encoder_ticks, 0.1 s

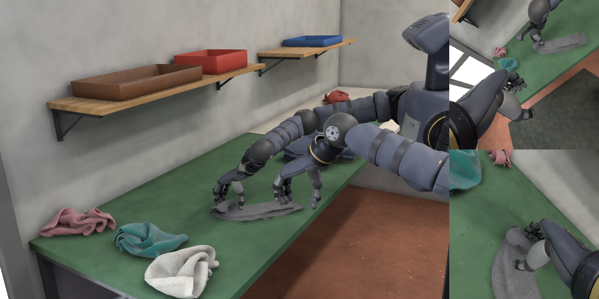R joints 78 9 -86 72 39 -88 90, 657 -21 35, 4 -2 -100, 90 -43 4, 63, tips 15 8 124, 21 86 125, 4 86 125, -13 86 122, -27 88 110. L joints 100 80 -84 121 96 -66 7, 459 289 193, 0 0 -100, -82 58 0, 52, tips 15 -13 124, 21 -80 125, 4 -80 125, -13 -81 122, -27 -83 109. Torso joints 606. Base. Camera 548 1229 647, 9 -94 -32, -100 -7 -5
2940,2145,1070,2868,2493,1045,3074,63,15,8,124,21,86,125,4,86,125,-13,86,122,-27,88,110,3188,2963,1088,3422,3135,1302,2124,52,15,-13,124,21,-80,125,4,-80,125,-13,-81,122,-27,-83,109,606,0,0,2048

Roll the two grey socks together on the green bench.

2939,2150,1070,2886,2494,1043,3069,63,15,8,124,21,86,125,4,86,125,-13,86,122,-27,88,110,3188,2963,1088,3422,3135,1302,2124,52,15,-14,124,21,-80,125,4,-79,125,-13,-81,122,-27,-83,109,606,0,0,2048
